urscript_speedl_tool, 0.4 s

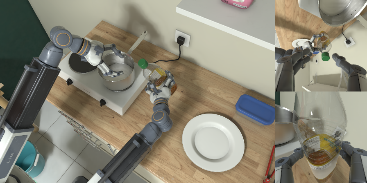R 32 893 592, 0 27 96, 88 -45 13, 74, tips 0 -46 145, 12 43 146, -12 47 147. L -126 737 565, 69 72 5, 13 -19 97, 58, tips 0 38 146, 12 -37 147, -12 -37 147. Camera 1067, -6 86 51, 100 7 0

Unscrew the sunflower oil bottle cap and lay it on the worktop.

speedl(in_tool([0.011, -0.015, -0.022, -0.16, 0.01, -0.49]), a=5) # right
rq_move(134) # right
set_thumb([0.000, 0.000, 0.000]) # right
set_index([0.000, 0.000, 0.000]) # right
set_middle([0.000, 0.000, 0.000]) # right
speedl(in_tool([-0.034, -0.006, 0.001, -0.06, 0.10, 0.60]), a=5) # left
rq_move(138) # left
set_thumb([0.000, 0.000, 0.000]) # left
set_index([0.000, 0.000, 0.000]) # left
set_middle([0.000, 0.000, 0.000]) # left
